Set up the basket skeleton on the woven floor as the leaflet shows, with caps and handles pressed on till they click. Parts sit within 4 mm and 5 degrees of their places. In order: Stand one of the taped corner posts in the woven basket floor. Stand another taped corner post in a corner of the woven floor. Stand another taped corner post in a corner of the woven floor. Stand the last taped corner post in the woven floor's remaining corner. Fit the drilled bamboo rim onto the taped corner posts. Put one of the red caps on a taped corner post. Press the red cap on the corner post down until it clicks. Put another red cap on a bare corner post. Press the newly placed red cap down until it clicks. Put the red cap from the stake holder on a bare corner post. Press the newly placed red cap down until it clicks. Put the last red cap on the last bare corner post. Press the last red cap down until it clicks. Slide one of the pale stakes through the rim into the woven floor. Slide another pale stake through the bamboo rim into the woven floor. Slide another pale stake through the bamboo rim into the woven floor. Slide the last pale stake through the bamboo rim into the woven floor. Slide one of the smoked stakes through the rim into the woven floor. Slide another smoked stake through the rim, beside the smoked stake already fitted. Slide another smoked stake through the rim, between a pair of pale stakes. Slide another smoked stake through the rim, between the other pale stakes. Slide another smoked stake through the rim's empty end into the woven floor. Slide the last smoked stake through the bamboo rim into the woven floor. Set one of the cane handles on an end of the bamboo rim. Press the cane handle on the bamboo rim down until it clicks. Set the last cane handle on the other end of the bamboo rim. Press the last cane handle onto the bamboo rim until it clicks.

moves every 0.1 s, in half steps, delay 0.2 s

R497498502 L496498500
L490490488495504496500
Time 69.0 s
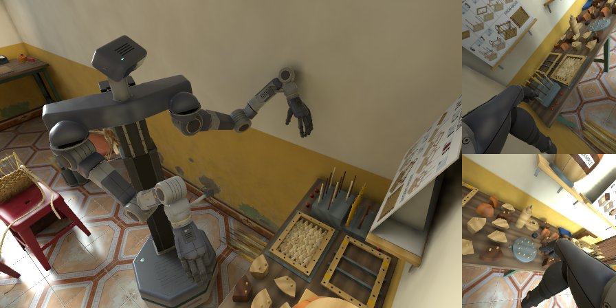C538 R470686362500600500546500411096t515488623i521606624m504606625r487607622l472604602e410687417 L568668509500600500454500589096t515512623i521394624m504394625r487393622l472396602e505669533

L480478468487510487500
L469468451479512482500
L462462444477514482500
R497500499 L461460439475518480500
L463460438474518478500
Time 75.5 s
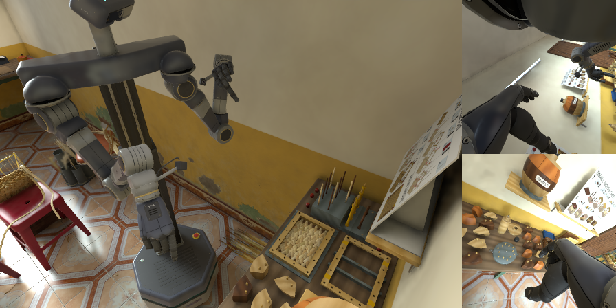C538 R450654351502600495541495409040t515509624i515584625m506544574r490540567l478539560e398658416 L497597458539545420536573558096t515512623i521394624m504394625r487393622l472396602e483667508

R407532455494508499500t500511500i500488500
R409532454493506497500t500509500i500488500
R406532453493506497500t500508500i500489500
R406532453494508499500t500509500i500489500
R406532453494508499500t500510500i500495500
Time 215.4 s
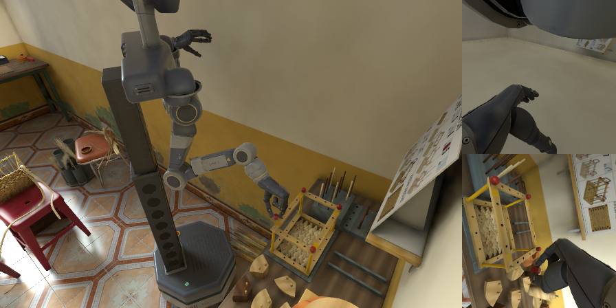C538 R532685402492586450599500484006t515533624i515561625m507545562r490542556l478542551e443674444 L465597587585545527448573544096t515512623i521394624m504394625r487393622l472396602e415667580

R500522500500512500500
R500544504500522500500
R500554504500522500500
R499552503500518500500
R498532501500510500500
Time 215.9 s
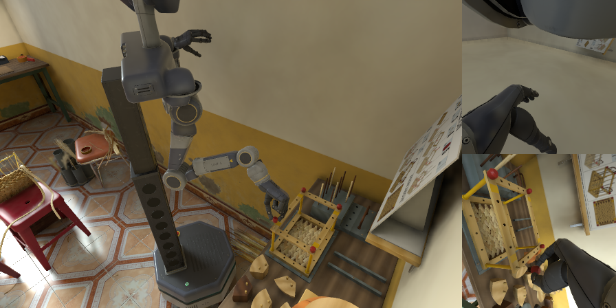C538 R532693403486586452596500472006t515533624i515561625m507545562r490542556l478542551e442674443 L465597587585545527448573544096t515512623i521394624m504394625r487393622l472396602e415667580

R500510500502504499500
hold
R497500499500500500500
hold
R499498498
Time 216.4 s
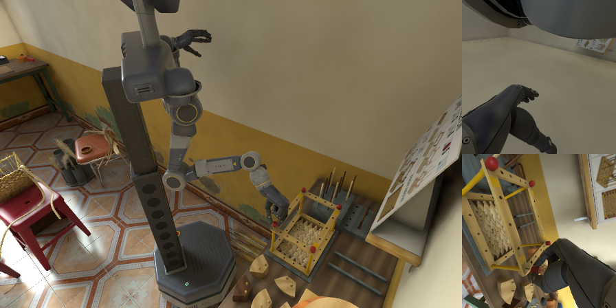C538 R532698403484587453594500467006t515533624i515561625m507545562r490542556l478542551e442674443 L465597587585545527448573544096t515512623i521394624m504394625r487393622l472396602e415667580

hold
hold
Rt500510497
hold
hold
R499506498
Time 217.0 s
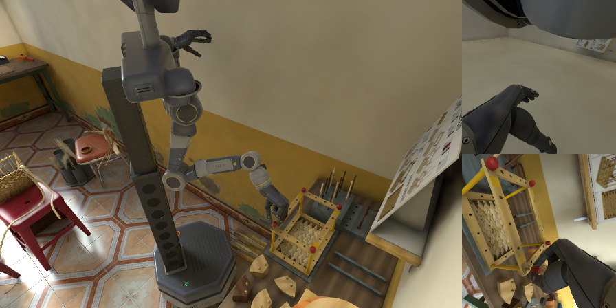C538 R532698403484587453595500467006t515533624i515561625m507545562r490542556l478542551e442674443 L465597587585545527448573544096t515512623i521394624m504394625r487393622l472396602e415667580

R499510498
R497512499
R498512501
R500514500
R499512498
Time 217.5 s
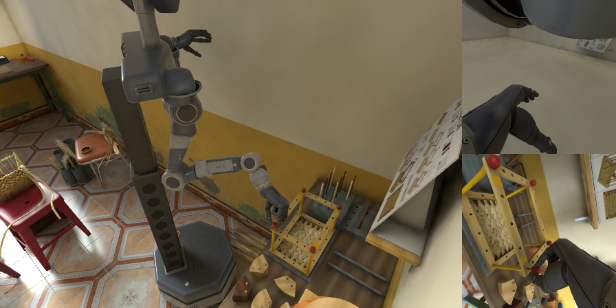C538 R532700403484587453594500467006t514533624i515561625m507545562r490542556l478542551e441674443 L465597587585545527448573544096t515512623i521394624m504394625r487393622l472396602e415667580

R499506498
hold
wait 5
Rt501505499i501496499
Rt501500500i500499500
Rt500498500i500501500
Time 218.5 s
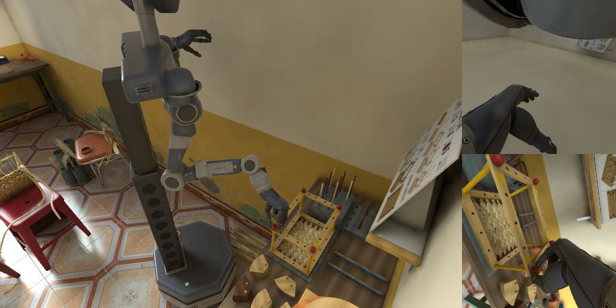C538 R533702403484587453595500467006t514533624i515562625m507545562r490542556l478542551e440673443 L465597587585545527448573544096t515512623i521394624m504394625r487393622l472396602e415667580

Rt500497500i500503500
Rt500497500i500503500
Ri500503500
Rt500497500m500499504r500500503l501498502
Ri500502500m500498507r500499504l500499502
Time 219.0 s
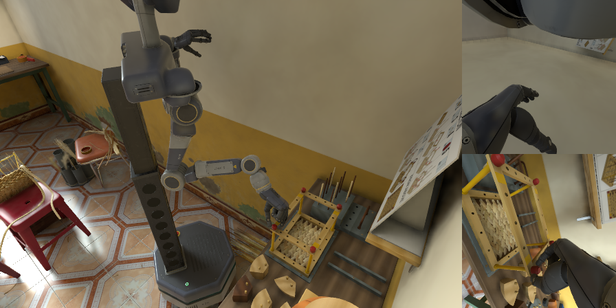C538 R533702403484587453595500467011t515529624i516565625m507545562r490542556l478542551e440673443 L465597587585545527448573544096t515512623i521394624m504394625r487393622l472396602e415667580

R497490499502500499500t500498500m500499508r500497504l501498506
R496474498506500498500m500500506r500498505l500500504
R493470497516502499500m500500505r500500504l500499502
R491478496526502500500r500500504l500500502
R490488495532502499500r500500502
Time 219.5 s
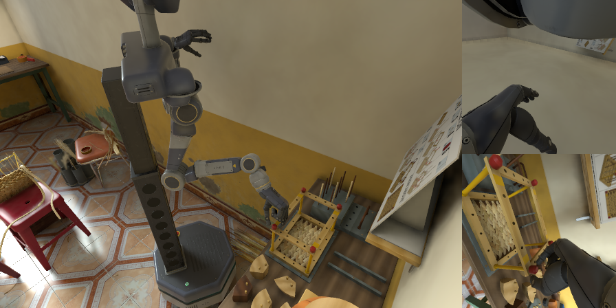C538 R532698403484589458594501467014t514527624i516567625m507544572r490540563l478540556e442674444 L465597587585545527448573544096t515512623i521394624m504394625r487393622l472396602e415667580

R489492493536502496500i499500500m500500501r500500502
R487494494538502497500l500500502
R487494494538504497500r500500501
R490496495534502497500
R491502496527502497500l501499501
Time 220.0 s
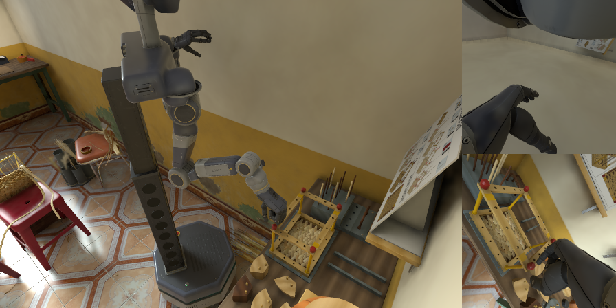C538 R529696404486598487594509467014t514527624i515568625m507543574r490540565l478540559e451675448 L465597587585545527448573544096t515512623i521394624m504394625r487393622l472396602e415667580

R493504497518502498500
hold
hold
R499500498
hold
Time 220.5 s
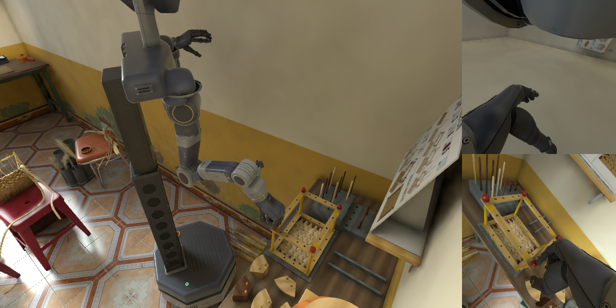C538 R528696404487599505594514468014t514527624i515568625m507543574r490540566l479539560e455676449 L465597587585545527448573544096t515512623i521394624m504394625r487393622l472396602e415667580

hold
hold
R497500499
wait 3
R497508499
R497516499
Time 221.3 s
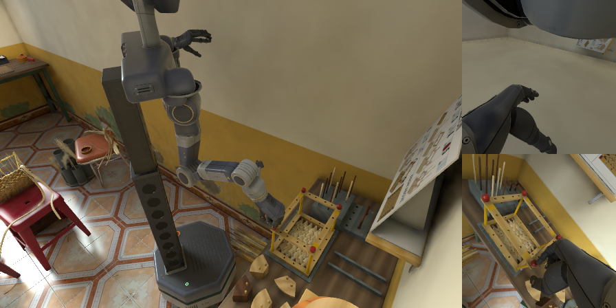C538 R528696404487599504594513467014t514527624i515568625m507543574r490540566l479539560e455676449 L465597587585545527448573544096t515512623i521394624m504394625r487393622l472396602e415667580

R496516500
R493522500t501499500i500503501
R494526499
R493530497i499507502
Ri499510503
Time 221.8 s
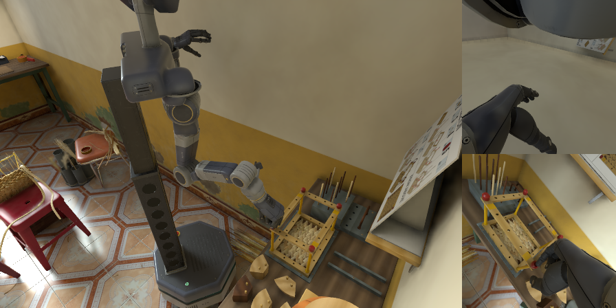C538 R528698404490599504594511467011t515526624i516560623m507543574r490540566l479539560e452675449 L465597587586545526448573544096t515512623i521394624m504394625r487393622l472396602e415667580

Ri499514504
Ri498517505
Ri498519505
Ri497520505
Ri497522505
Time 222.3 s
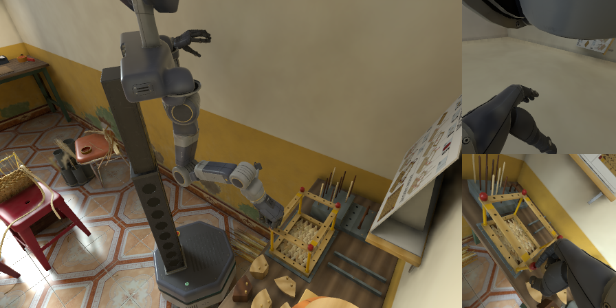C538 R528698404490599504594511467011t515526624i517559623m507543574r490540566l479539560e451675449 L465597587586545526448573544096t515512623i521394624m504394625r487393622l472396602e415667580

Ri497523504
Ri497522503
R493534497i498520502
Ri498518502
hold
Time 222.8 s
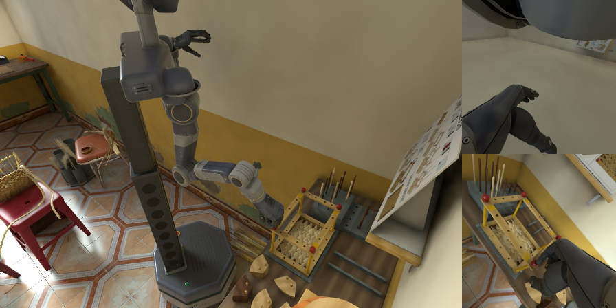C538 R528697404491600503594509467015t515526624i515568625m507543574r490540566l479539560e451675449 L464597587586544526448573544096t515512623i521394624m504394625r487393622l472396602e415667580

R493534497
R496526498
R498518497i499514501
R500510496
R501500497i499511500
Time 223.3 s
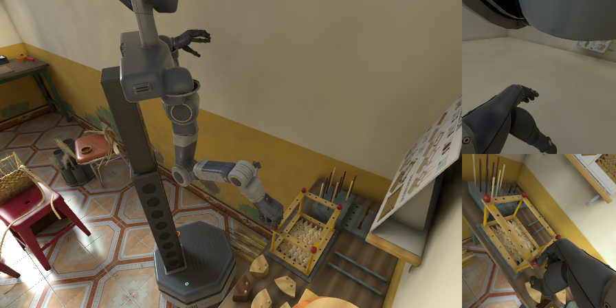C538 R527697404491599503594510467017t515526624i514572627m507543574r490540566l479539560e452676449 L464597587586544526448573544096t515512623i521394624m504394625r487393622l472396602e415667580

R502484496i499509500
R501468497i500500499
R497474499i501489499
Ri501488499
Ri501491499
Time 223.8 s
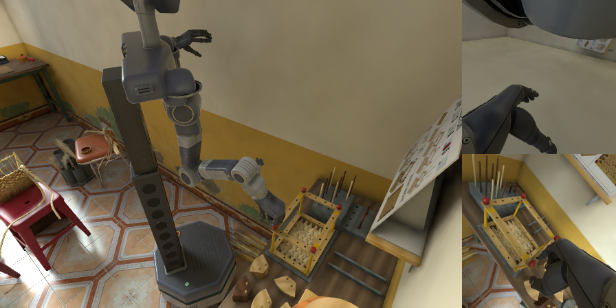C538 R528692404487599504594513467020t515525624i514577626m507543574r490540566l479539560e458676449 L465597587585545527448573544096t515512623i521394624m504394625r487393622l472396602e415666580

hold
hold
Ri500499500
Ri500499500
R504500502500498500500t500502500i500495500
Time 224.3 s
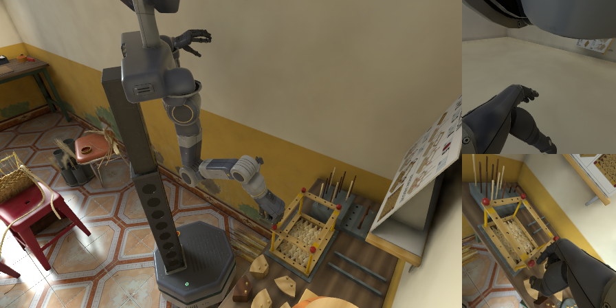C538 R528692404487599504594514467015t515526624i515569626m507543574r490540566l479539560e458676449 L465597587585545527448573544096t515512623i521394624m504394625r487393622l472396602e415666580

R525498520500494496500t500510500i501489500
R550498542498490489500t500507499i501492498l500500499
R569498556499488487500t500501500i500497499
R576498561499486484500t500503500i500498500
R580498563498484482500t500501501
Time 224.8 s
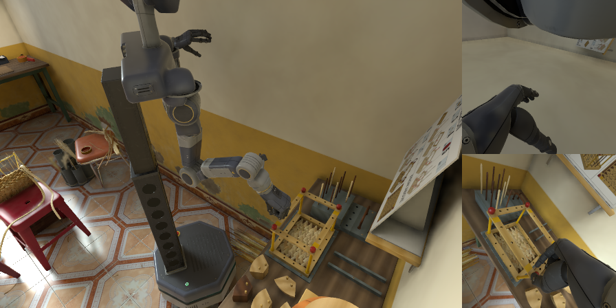C538 R538692412493600503596508474004t515532624i516559624m507543574r490540566l479539559e459676449 L465597587585545527448573544096t515512623i521394624m504394625r487393622l472396602e415666580

R578498564496484483500t500503501
R578498564499486484500t500504499i501495499
R580498563499486484500t501516494i503484494m500500498r500500498l500501498
R578498564498484482500t500502500i499500500m499500500r500500501l500500501
R578498564498484482500i499505501r500500501l500500501
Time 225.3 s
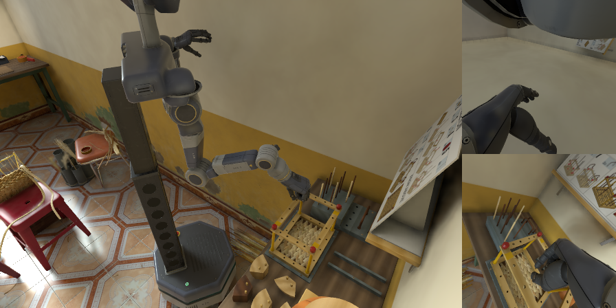C538 R564691431509600501599491490000t516540622i517551623m507543573r490540565l479539558e465676450 L465597587585545527448573544096t515512623i521394624m504394625r487393622l472396602e415667580

R577498562498486482500
R576498561496486483500m500500501
R566498553498486485500i500501501
R553498542500490488500
R528498522500494493500
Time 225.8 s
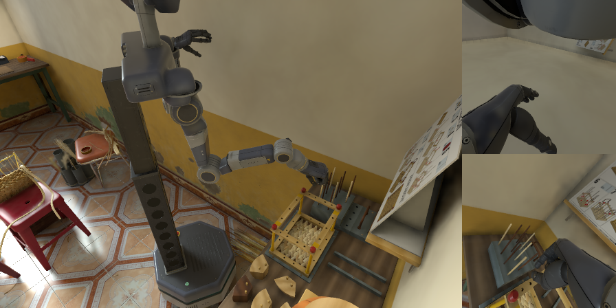C538 R583691447522598501598478503000t515536625i516558625m506543574r490540566l479539560e475674453 L465597587585545526448573544096t515512623i521394624m504394625r487393622l472396602e415667580

hold
hold
hold
hold
hold
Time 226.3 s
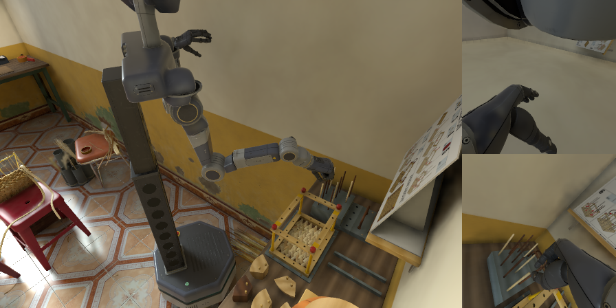C538 R587691450525597501597475505000t515536625i516558626m506543574r490540566l479539560e477674454 L465597587585545527448573544096t515512623i521394624m504394625r487393622l472396602e414667580

Rt499494500m500498503
Rm500501506
Rm500501506
Rm500501506
Rm500499504
Rm500499504
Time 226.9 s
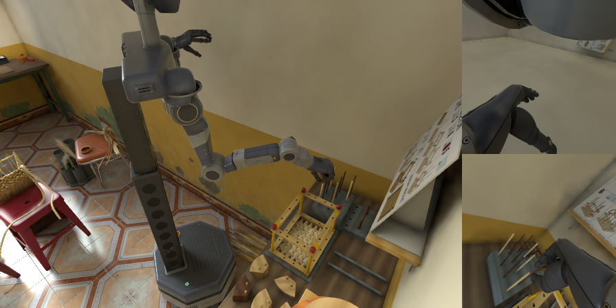C538 R587691450525597501597475505005t514531625i516558626m506544580r490540566l479539560e477674454 L465597587585545526448573544096t515512623i521394624m504394625r487393622l472396602e414667580

Rm500499504
Rm500499504
Rm500499504
Rm500499504
Rm500499504
Rm500499504
Rm500500504
Rm500500504
Rm500500504
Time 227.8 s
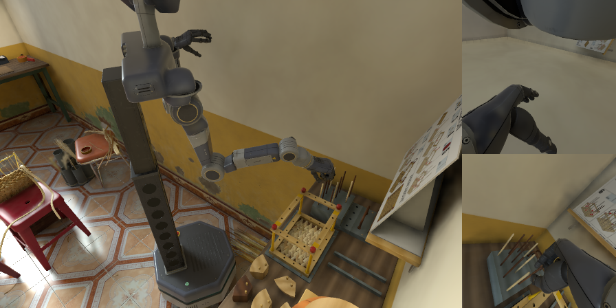C538 R587691450525597501597475505004t514530625i516558626m506541595r490540566l479539560e477674454 L465597587585545527448573544096t515512623i521394624m504394625r487393622l472396602e415667580

Rm499500504
Rm499500504
Rm500500504
Rm500501504
Rm500501504
Rm500501504
Rm500501504
Rm500501504
Rm500501504
Rm500501504
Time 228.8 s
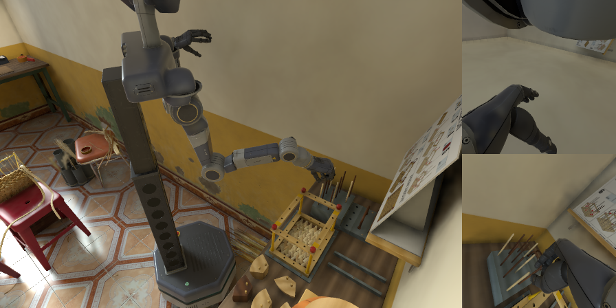C538 R587691450525597501597475505005t514530625i516558626m505542606r490540566l479539560e477674454 L465597587585545527448573544096t515512623i521394624m504394625r487393622l472396602e415667580

Rm500501504
Rm499501504
Rm500502504
Rm500502504
Rm500502504
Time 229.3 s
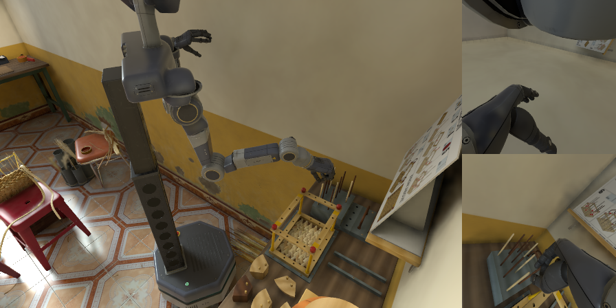C538 R587691450525597501597475505005t514530625i516558626m505544612r490540566l479539560e477674454 L465597587585545527448573544096t515512623i521394624m504394625r487393622l472396602e415667580

Rm500502504
Rm500503504
Rm500503504
Rm500503504
Rm500503504
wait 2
R503516501
R507534503
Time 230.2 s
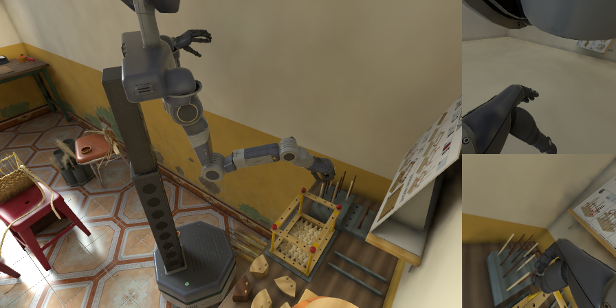C538 R587691450525597501597475505008t514530625i516558626m505550622r490540566l479539560e477674454 L465597587585545527448573544096t515512623i521394624m504394625r487393622l472396602e415667580

R504538502
R500530500
R496518500
R491510501
hold
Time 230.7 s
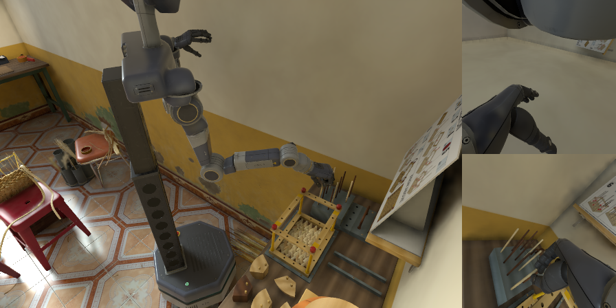C538 R588699450525597501597475505009t514530625i516558626m505550622r490540566l479539560e475674453 L465597587585545526448573544096t515512623i521394624m504394625r487393622l472396602e415667580

hold
hold
Rt500501501
Rt501508498
hold
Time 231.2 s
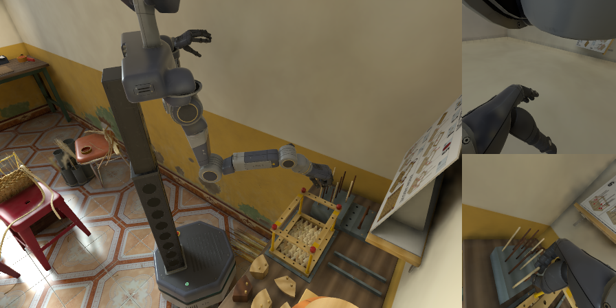C538 R588700450525597501597475505009t514530625i516558626m505550622r490540566l479539560e475674453 L465597587585545527448573544096t515512623i521394624m504394625r487393622l472396602e415667580

R497498499t501509498
Rt501507498
Rt501506499
Rt501507498
Rt501507498
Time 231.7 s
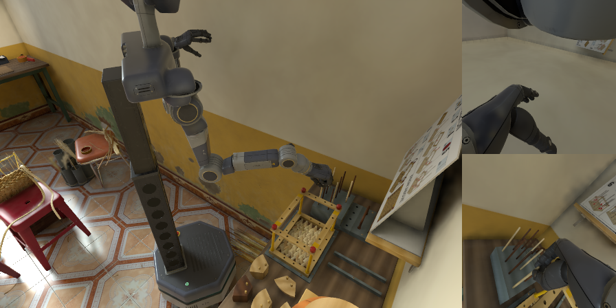C538 R587700451525597501597475505000t516540623i516559626m505550622r490540566l479539560e474674453 L465597587585545527448573544096t515512623i521394624m504394625r487393622l472396602e415667580

hold
hold
R499474498m500499499
R499448498
R499438498
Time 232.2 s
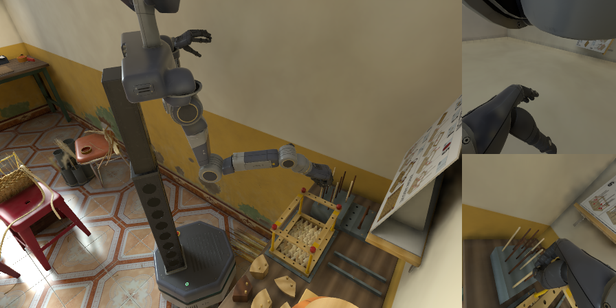C538 R587698450525597501597475505000t516543622i516560626m505550622r490540566l479539560e475674453 L465597587585545527448573544096t515512623i521394624m504394625r487393622l472396602e415667580

R497436499500502500500e523492514
R497428499e530490517
R499418498
R498408497
R498402497
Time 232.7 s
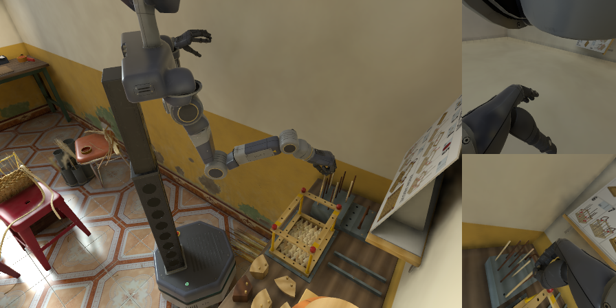C538 R587678451525597501597475504000t516543622i516560626m505550622r490540566l479539560e482672456 L465597587585545527448573544096t515512623i521394624m504394625r487393622l472396602e415667580

R496402486
R491408470
R480436439
R471468414
R468488402
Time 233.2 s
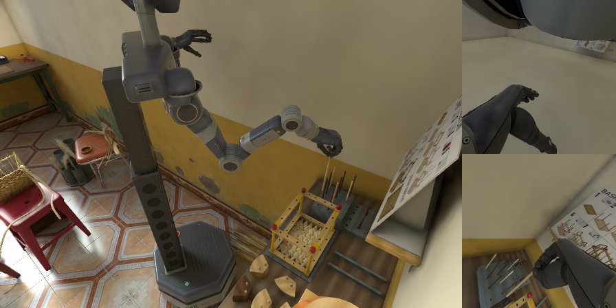C538 R585654444525597501597475504000t516543622i516560626m505550622r490540566l479539560e496666457 L465597587585545526448573544096t515512623i521394624m504394625r487393622l472396602e415667580

R469496399
R470500401
R470500401
R468500402
R468500402
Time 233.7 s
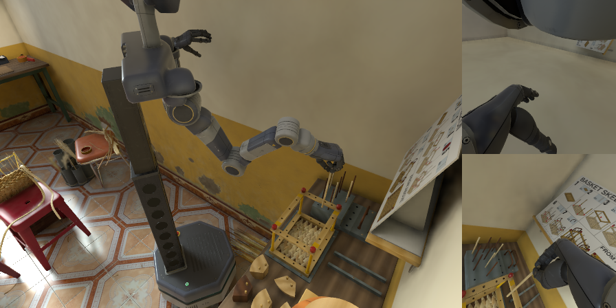C538 R577653416525597501597475505000t516543622i516560626m505550622r490540566l479539560e500664448 L465597587585545527448573544096t515512623i521394624m504394625r487393622l472396602e414667580

R468500402
R471502405
R478518431e507492477
R485534462
R493526485
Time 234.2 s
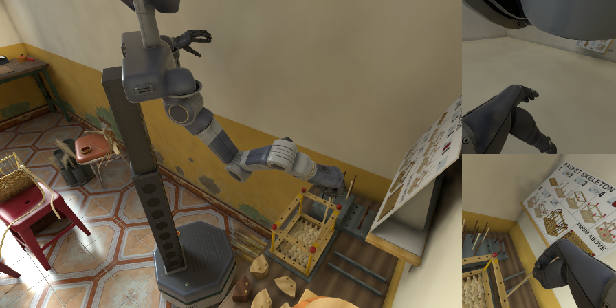C538 R569656391525597502597475505000t516543622i516560626m505550622r490540566l479539560e504661437 L465597586585545527448573544096t515512623i521394624m504394625r487393622l472396602e415667580

hold
hold
hold
hold
hold
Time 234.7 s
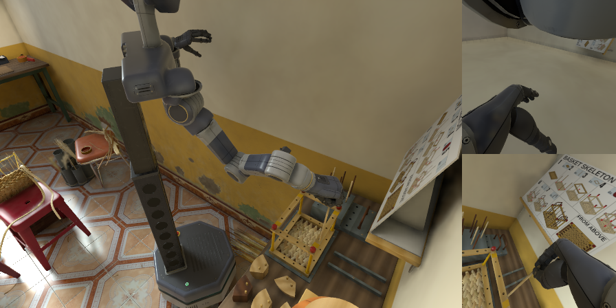C538 R569658390525597501597475504000t516543622i516560626m505550622r490540566l479539560e503662437 L465597587585545527448573544096t515512623i521394624m504394625r487393622l472396602e415667580

hold
R497500499501500497500
R496500500502500496500
R496500500505500497500
R496502498505500497500
R496502498505500497500
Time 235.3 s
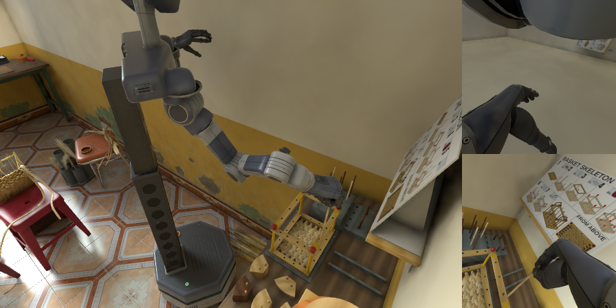C538 R569658390527596502596473504000t516543622i516560626m505550622r490540566l479539560e503662438 L465597587585545527448573544096t515512623i521394624m504394625r487393622l472396602e415666580

R496502498505500497500
R497502499503500498500
R496500500503500498500
hold
R497500499
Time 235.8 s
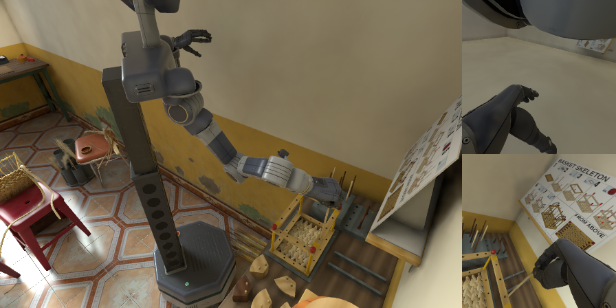C538 R569659390529595506596471503000t516543622i516560626m505550622r490540566l479539560e502662438 L465597587585545527448573544096t515512623i521394624m504394625r487393622l472396602e415666580

hold
hold
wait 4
R497498502
hold
R497500502
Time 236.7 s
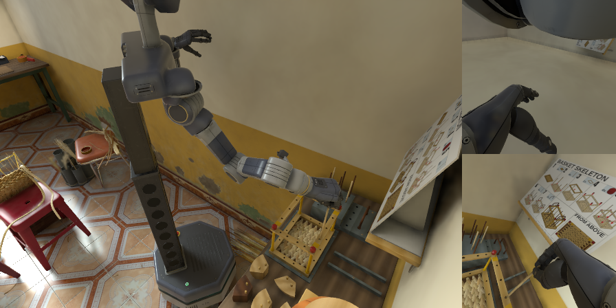C538 R568659390529595507595470503000t516543622i516560626m505550622r490540566l479539560e502662438 L465597587585545527448573544096t515512623i521394624m504394625r487393622l472396602e415666580

hold
R497498499
hold
hold
hold
hold
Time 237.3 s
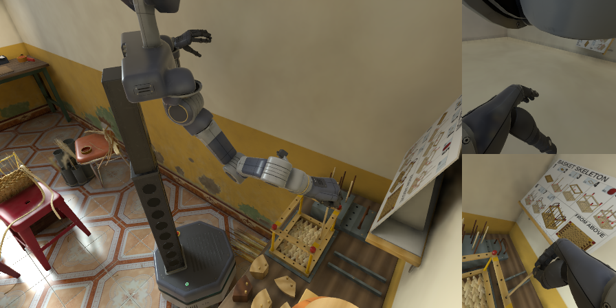C538 R568659390529595507595470503000t516543622i516560626m505550622r490540566l479539560e502663438 L465597587585545527448573544096t515512623i521394624m504394625r487393622l472396602e415666580

R498506501
R498514501
R497520499
R497524499
R497548499503500501500
R499574498
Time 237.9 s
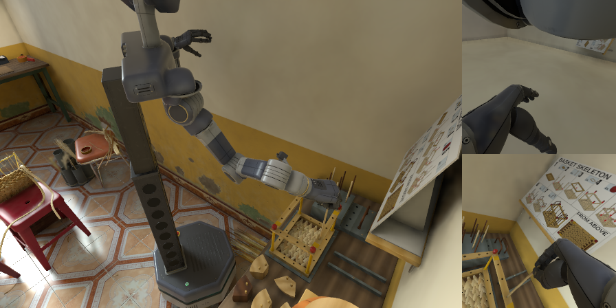C538 R568663390529595507595470503000t516543622i516560626m505550622r490540566l479539560e499664439 L465597587585545527448573544096t515512623i521394624m504394625r487393622l472396602e415666580

R499592498
R499600498
R498592497502500499500
R498572497
R497540499
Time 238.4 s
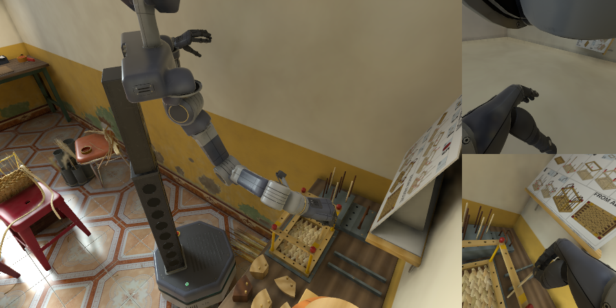C538 R568686390529595509596471503000t516544622i516560626m505550622r490540566l479539560e490670442 L465597587585545527448573544096t515512623i521394624m504394625r487393622l472396602e415666580

hold
hold
R497498499
hold
hold
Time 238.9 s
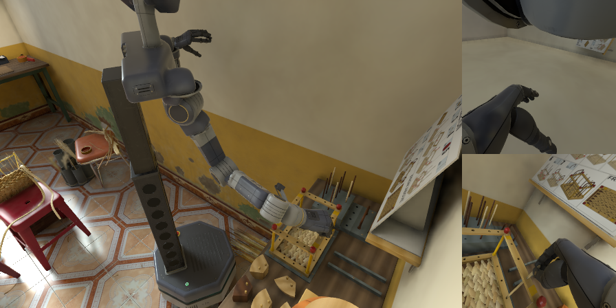C538 R568693390529595509596470502000t516544622i516560626m505550622r490540566l479539560e488670443 L465597587585545527448573544096t515512623i521394624m504394625r487393622l472396602e415666580

hold
R497504499
R498510501
R500514500
R499516498
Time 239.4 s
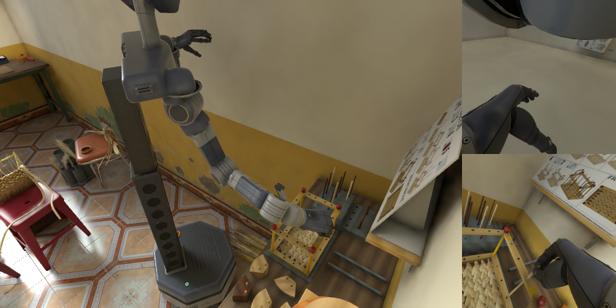C538 R568694390529595509596471502000t516544622i516560626m505550622r490540566l479539560e487671443 L465597587585545527448573544096t515512623i521394624m504394625r487393622l472396602e415667580

R496520498
R497524499
R497516499
hold
hold
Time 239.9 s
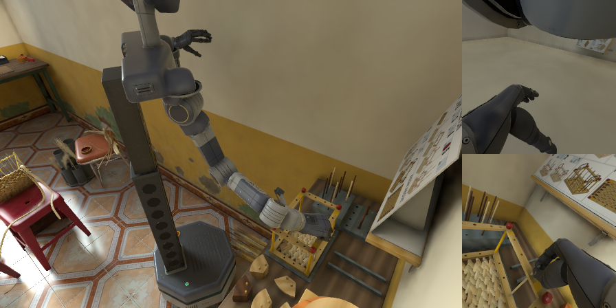C538 R568700390529595509596471502000t516544622i516560626m505550622r490540566l479539560e486671443 L465597587585545527448573544096t515512623i521394624m504394625r487393622l472396602e415666580

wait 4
Rt500496501i500501500
Rt501496501i500501500
Rt502495501i500499500m500499500
Rt501496501
Rt499496500i499500500
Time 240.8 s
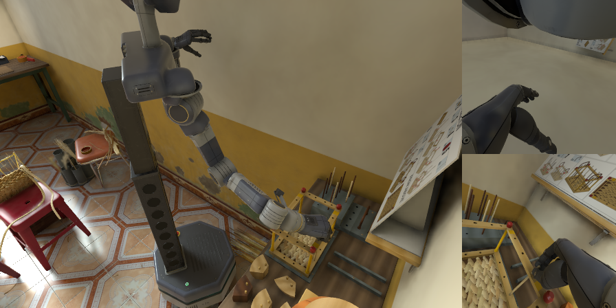C538 R568700390529595509596471502000t517540623i516560626m505550622r490540566l479539560e486671443 L465597587585545527448573544096t515512623i521394624m504394625r487393622l472396602e415666580

Rt498496500i500501500m500501500
Rt498496500i500501500m500501500
Rt498495500
Rt499495501
Rt499495501
